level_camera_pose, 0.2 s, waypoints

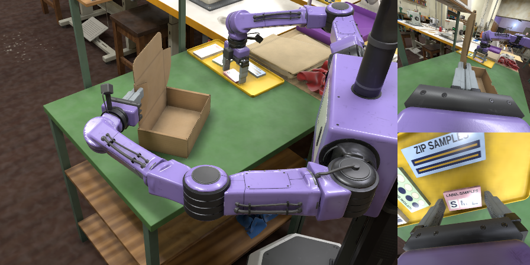R 157 862 1360, 0 100 0, 53 1 -85, 93. L -155 696 983, 32 6 95, 95 -3 -32, 5. Base. Camera 884, 2 65 76, 100 -3 0
R539716590500600500553501415093 L461674496532506595595497468005 B500500500

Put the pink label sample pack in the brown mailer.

L461675496532506595595497468000
